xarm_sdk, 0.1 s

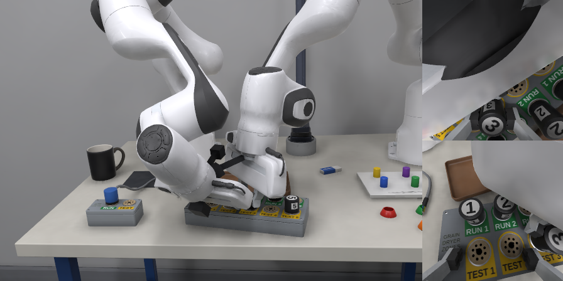R 512 -186 55, -68 21 -71, 29 96 0, 80. L 511 -111 66, 10 -14 -98, -79 -62 0, 31. Camera 1305 0 444, -93 -22 -29, -21 97 -7
right.set_servo_cartesian([512.3, -186.5, 54.9, -179.8, -45.0, 162.9])
right.set_gripper_position(850)
left.set_servo_cartesian([510.6, -110.7, 65.6, 179.8, -10.0, -51.9])
left.set_gripper_position(329)

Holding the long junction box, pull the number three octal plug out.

right.set_servo_cartesian([508.4, -187.5, 45.9, -177.6, -44.9, 161.4])
left.set_servo_cartesian([512.6, -112.3, 75.5, 179.9, -10.7, -52.0])
left.set_gripper_position(0)
